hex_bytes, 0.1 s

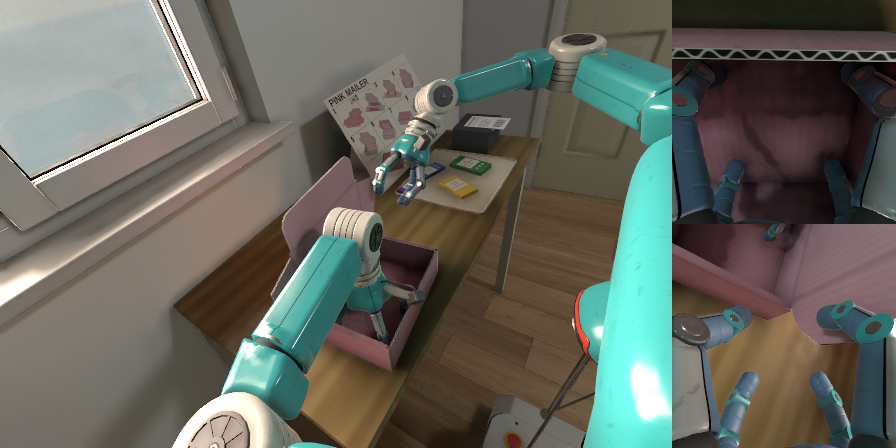R 40 399 578, -55 69 -48, -65 1 76, 66, tips 0 -40 124, 40 0 123, 0 40 123, -39 0 123. L -35 512 351, 0 100 0, 25 0 -97, 105, tips 0 60 123, 59 0 123, 0 -59 123, -60 0 123. Base. Camera 1273, -13 61 78, 98 20 0

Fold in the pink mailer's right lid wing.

8857D488A8137FA7F378B800800800800800800800800800800800800809800842800800800299800800800800800800800800800800800800800800800
